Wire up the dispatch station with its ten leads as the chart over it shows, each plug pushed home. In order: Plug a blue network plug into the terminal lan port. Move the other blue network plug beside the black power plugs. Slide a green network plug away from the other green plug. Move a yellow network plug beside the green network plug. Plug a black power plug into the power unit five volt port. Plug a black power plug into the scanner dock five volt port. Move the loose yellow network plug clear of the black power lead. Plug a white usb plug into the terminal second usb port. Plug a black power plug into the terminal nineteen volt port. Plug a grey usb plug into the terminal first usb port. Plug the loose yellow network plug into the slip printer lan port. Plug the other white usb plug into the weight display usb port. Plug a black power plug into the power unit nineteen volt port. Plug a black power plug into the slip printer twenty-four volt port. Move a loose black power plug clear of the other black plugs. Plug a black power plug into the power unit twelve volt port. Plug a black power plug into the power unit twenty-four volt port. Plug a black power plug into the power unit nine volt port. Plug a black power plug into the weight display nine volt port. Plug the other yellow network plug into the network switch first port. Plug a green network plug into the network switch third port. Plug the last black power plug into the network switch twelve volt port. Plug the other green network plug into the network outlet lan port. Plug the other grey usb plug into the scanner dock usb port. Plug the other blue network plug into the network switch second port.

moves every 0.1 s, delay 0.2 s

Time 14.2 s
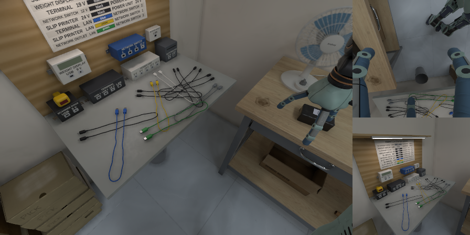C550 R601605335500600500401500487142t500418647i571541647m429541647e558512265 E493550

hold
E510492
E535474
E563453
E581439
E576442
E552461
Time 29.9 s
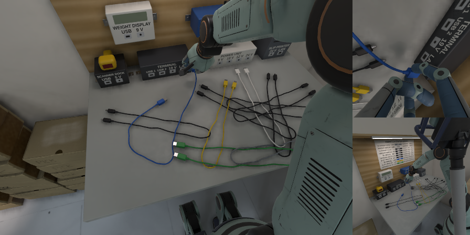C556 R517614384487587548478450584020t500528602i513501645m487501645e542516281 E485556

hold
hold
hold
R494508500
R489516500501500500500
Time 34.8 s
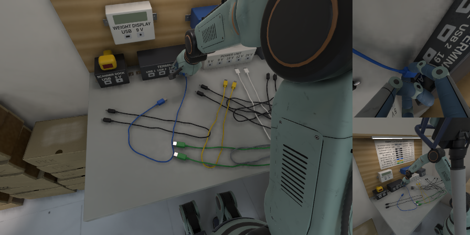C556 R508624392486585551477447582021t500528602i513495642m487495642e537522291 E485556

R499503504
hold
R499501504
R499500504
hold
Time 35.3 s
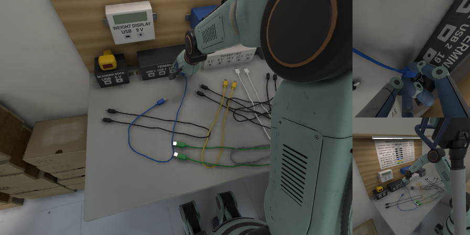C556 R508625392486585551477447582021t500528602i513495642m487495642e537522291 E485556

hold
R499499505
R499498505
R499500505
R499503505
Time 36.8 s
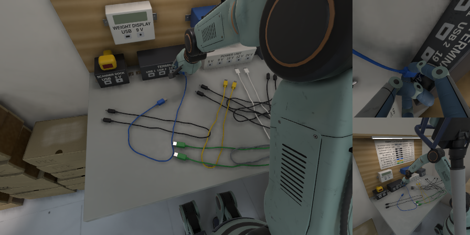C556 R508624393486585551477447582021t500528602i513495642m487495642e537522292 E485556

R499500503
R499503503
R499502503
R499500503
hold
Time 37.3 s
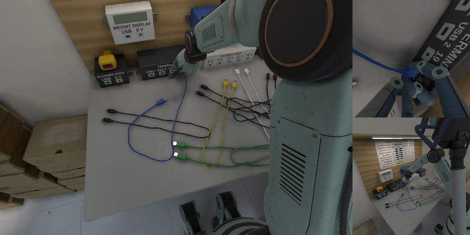C556 R508624393486584552477447581021t500528602i513495642m487495642e537523292 E485556

hold
R499500504
R499500505
R498500506
R498500507
hold
R499500505
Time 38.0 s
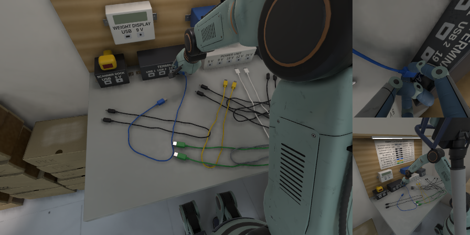C556 R508624394486585551477447582022t500528602i513494642m487494642e537523292 E485556

R500501500
R501501496
R501501496
hold
hold
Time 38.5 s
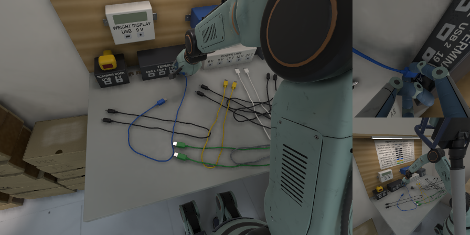C556 R508624392486584552477446581021t500528602i513497643m487497643e538522291 E485556

hold
Ri510506499m490506499
hold
Ri510506498m490506498
Rt500500499i511508500m489508500
Ri503507503m497507503
Ri498506504m502506504
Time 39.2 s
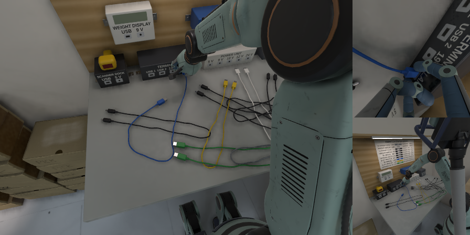C556 R508624392486584552478446581031t500528602i521503642m479503642e538522291 E485556

Ri495503503m508504503
Rt500500501i492502503m514505502
Ri490503502m515506501
Ri491504502m512507502
Ri494505501m503508502
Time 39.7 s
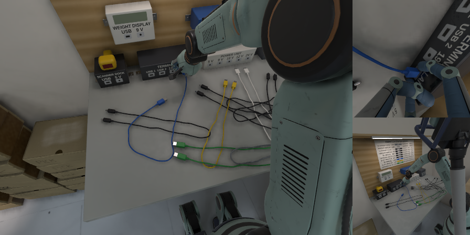C556 R508624392486584552478446581032t500528601i522509646m481509645e538522291 E485556

Ri500506500m495509501
Ri500506500m493510501
Ri502506500m490512501
Ri504506502m488514502
Ri507506502m486515502
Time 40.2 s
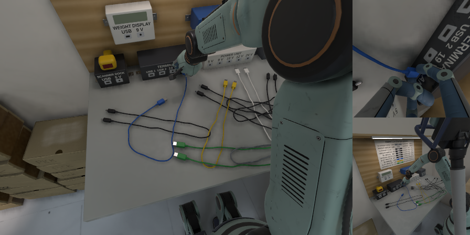C556 R508624392486585551478447582027t500528602i515510647m486510646e538522291 E485556

Ri509505503m485515504
Ri510504504m488514505
hold
hold
hold
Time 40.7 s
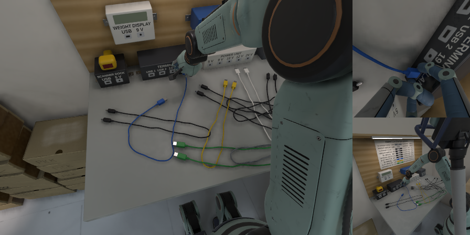C556 R508624391486585551478447582034t500528602i520511648m480512646e538522291 E485556

hold
R501491496500501500500
R501483486499503500500
R495483473496511501500i492497497m508496499
R489487464494520501500i492496497m512488497
R485490462493526501500i495497497m508489497
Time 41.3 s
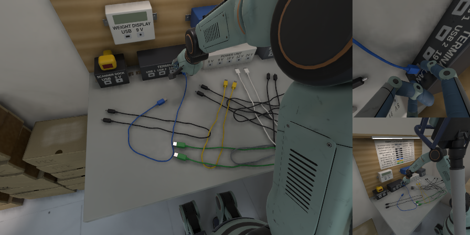C556 R509621388487585551480447582046t500528602i525515651m473522650e539519286 E485556

R483492463494529500500m501496498
R481495466495530500500i501500499
R478498468497530499500
R474501471498530499500m499500500
R470503473499530498500
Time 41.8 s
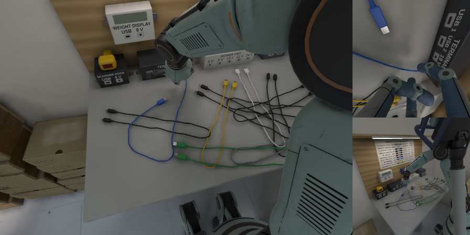C556 R501616369507590544521456587032t500528602i519511647m482511647e536515277 E485556

R469505477501529498500
R470506481502526497500
R476506486502520498500
R483505491502514499500
R492502496501507499500
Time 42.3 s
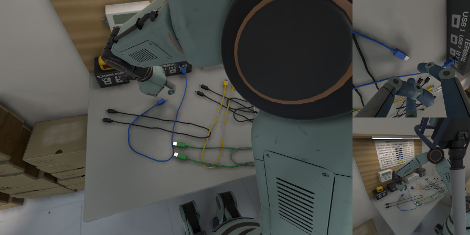C556 R487617355531589534561454565032t500528602i519511647m481511647e524520281 E485556

hold
hold
hold
R499508500499501500500
R498516500499502500500
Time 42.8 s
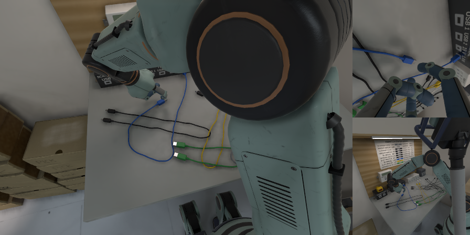C556 R482618352537588531568452555032t500528602i519511647m481511647e518523283 E485556

R498519501500502500500
R498519501500502500500
R499517500
R500515500
R500508500
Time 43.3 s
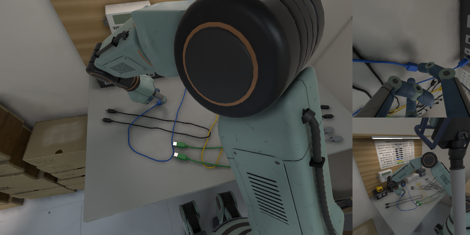C556 R482625352538588529570452554032t500528602i519511647m481511647e515527286 E485556

hold
hold
hold
Ri492495500m509495500
Ri483490494m517491494
Ri483490493m517490493
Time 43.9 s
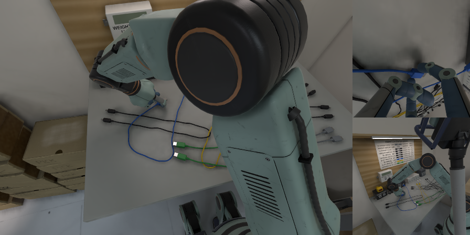C556 R481630352538588529570452553032t500528602i519511647m481511647e514528287 E485556

Ri480490488m519490488
Ri479492487m521492487
Ri479494488m521494488
Ri480496489m521497489
hold
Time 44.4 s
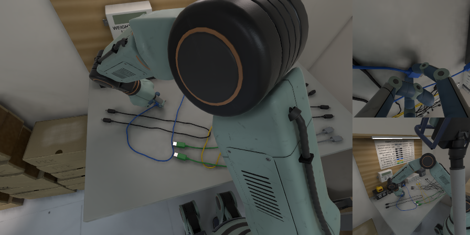C556 R481630352538588529570452553020t500528602i513502645m487502645e514528287 E485556

hold
R499489499499499500500
R498477497498496501500
R494478491494487502500
R490485484490478502500
R487490481490474503500
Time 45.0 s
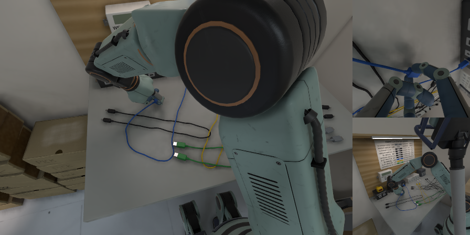C556 R480624351535589529567454558020t500528602i513502645m487501645e516526285 E485556

R485491480490472504500
R485491480491471505500
R485492480492470505500
R486493479493470505500
R486494480495470505500
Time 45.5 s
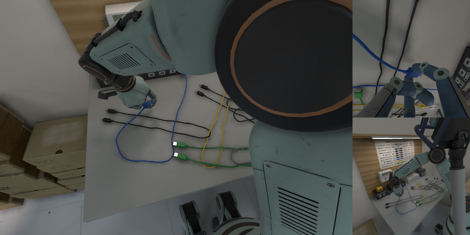C556 R472618341515595526530471591020t500528602i513502645m487501645e523519278 E485556

R485495480496469505500
R485497480497470505500
R486499480499471506500
R487501481500471506500
R487502482501472506500
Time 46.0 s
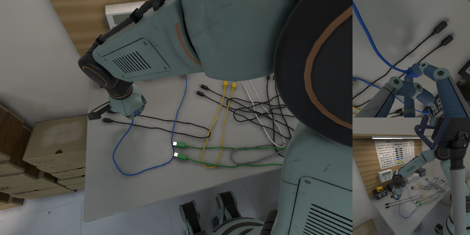C556 R464616329493597522478477595020t500528602i513502645m487501645e530514272 E485556

R486504481502472506500
R486505480504472506500
R486505481505473507500
R486506481506473507500
R487506481507473507500
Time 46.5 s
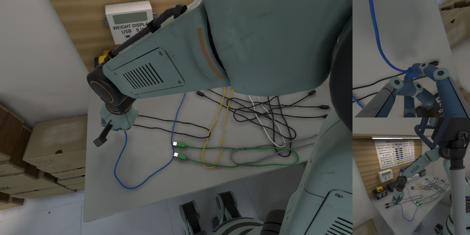C556 R456618319473595517436469570020t500528602i513502645m487501645e534512268 E485556

R487506481508474507500
R488506483508477507500
R491510487506483505500
R494514492504489503500
R496517496502494502500
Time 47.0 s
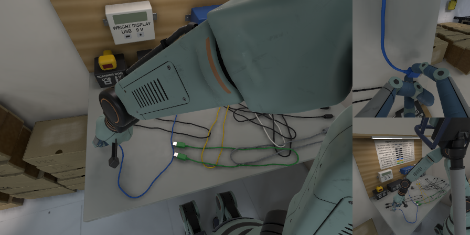C556 R448621309454588514418452531020t500528602i513502645m487501645e536511267 E485556

R499516498
R500510499
R500503500
hold
hold
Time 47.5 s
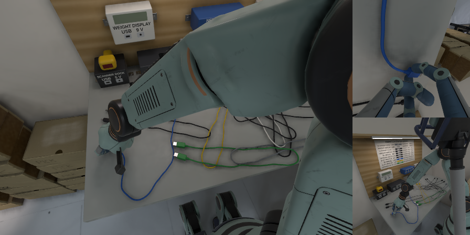C556 R447628307451587512417450523020t500528602i513502645m487501645e532513269 E485556

Ri499502498m502502498
Ri510506498m490506498
hold
Ri510505498m490505498
Ri505505501m493506501
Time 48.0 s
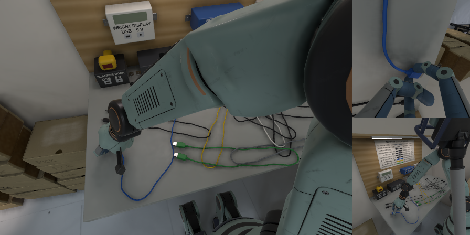C556 R447628307451587512417450523024t500528602i516504644m486503643e532513269 E485556

Ri500503503m499504503
Ri497502503m502503504
Ri496501502m504501503
hold
hold
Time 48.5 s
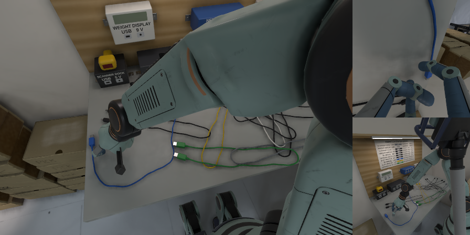C556 R447628307451587512417450523036t500528602i523511646m477511646e532513269 E485556

hold
Ri499500501
R500498500
R500490500
R499481500500501500500
R496478500499508498500
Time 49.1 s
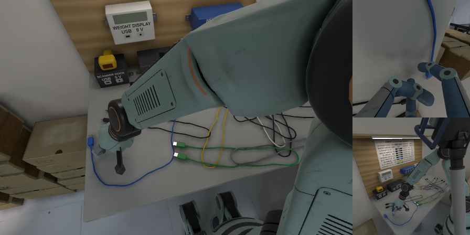C556 R447627307452587512417450523034t500528602i520511647m480511646e532513269 E485556

R492481500498516496500
R487487501498521496500
R485493501498525496500
R485497501499527497500
R485498501500527498500
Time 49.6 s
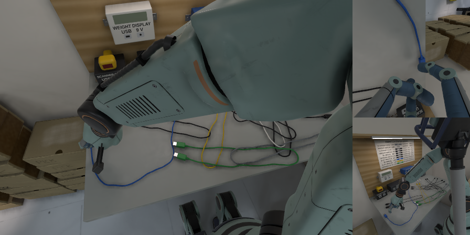C556 R443618307460589520422455544033t500528602i520511647m480511646e534511266 E485556

R484499500501527499500
R484501500501528500500
R485502500502526501500
R487502500503522501500
R490502499503517502500
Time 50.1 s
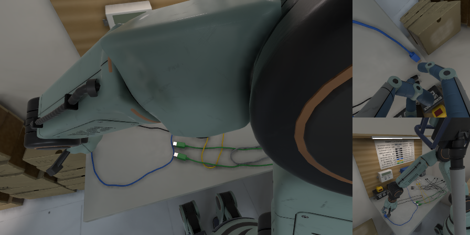C556 R436617308475590535448457574033t500528602i520511647m480511646e523515267 E485556

R493502499502513502500
R496501500501507501500
hold
hold
hold
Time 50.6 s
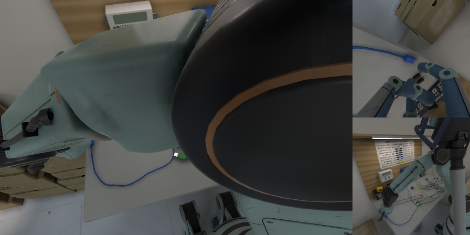C556 R431618308485588545472453584033t500528602i520511647m480511646e514518267 E485556

R498507500
R497515500501501500500
R497520500
R498520500501501500500
R499517500
R499514499
